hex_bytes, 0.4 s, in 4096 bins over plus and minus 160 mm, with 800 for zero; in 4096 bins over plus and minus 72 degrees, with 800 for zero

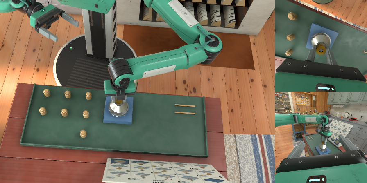R -202 916 750, 83 7 -55, -52 -25 -82, 110. L 5 1108 569, 0 100 1, 99 0 11, 31. Base. Camera 1233, 6 88 48, 100 -7 0

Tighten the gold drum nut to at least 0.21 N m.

8008008008008008000007FC7FF8017FC8038CEFFF800800800
